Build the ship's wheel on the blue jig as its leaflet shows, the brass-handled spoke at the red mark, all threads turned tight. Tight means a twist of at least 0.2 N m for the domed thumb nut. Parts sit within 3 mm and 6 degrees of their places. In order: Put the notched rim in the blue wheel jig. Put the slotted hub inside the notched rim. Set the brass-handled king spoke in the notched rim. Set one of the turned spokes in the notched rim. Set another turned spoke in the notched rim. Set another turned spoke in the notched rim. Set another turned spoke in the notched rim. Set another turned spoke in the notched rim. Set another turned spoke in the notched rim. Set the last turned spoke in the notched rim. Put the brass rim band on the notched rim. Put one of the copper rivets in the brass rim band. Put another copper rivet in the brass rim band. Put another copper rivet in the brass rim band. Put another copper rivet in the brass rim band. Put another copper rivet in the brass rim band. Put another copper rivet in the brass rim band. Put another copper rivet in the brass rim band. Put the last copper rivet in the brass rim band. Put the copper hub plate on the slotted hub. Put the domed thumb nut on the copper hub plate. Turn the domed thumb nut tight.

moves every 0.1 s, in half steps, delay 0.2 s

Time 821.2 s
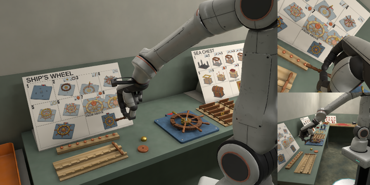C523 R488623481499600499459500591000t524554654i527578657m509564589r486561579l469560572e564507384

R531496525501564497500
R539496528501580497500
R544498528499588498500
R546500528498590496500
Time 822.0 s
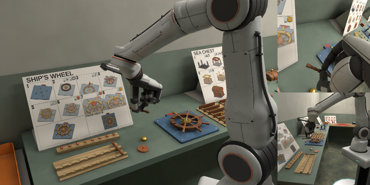C523 R504621493498600500566501576000t524554654i527578657m509564589r486561579l469560572e551510397

R552512518497590497500
R553514515497590497500
R554516513497590499500t502506497
R556518512497590499500
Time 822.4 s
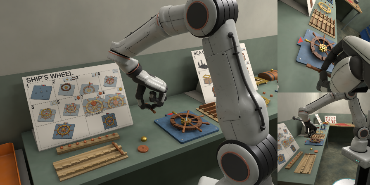C523 R515622497499600501599501517000t524554654i527578657m509564589r486561579l469560572e542516411

R557522509497588499500
R556528507496588502500
R558536507498586501500
R557544505498582501500
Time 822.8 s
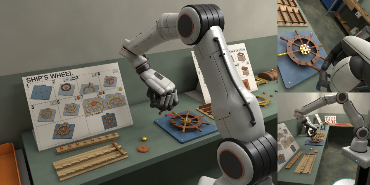C523 R527626500500600501587500450000t525554654i527578657m509564589r486561579l469560572e541524427

R542550501498562501500
R524548500499536503500
R510530498501514502500
hold
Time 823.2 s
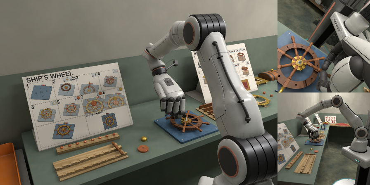C523 R538635502501600500544500410000t525554654i527578657m509564589r486561579l469560572e547531439

R501498497500500500500
hold
R501498497
hold
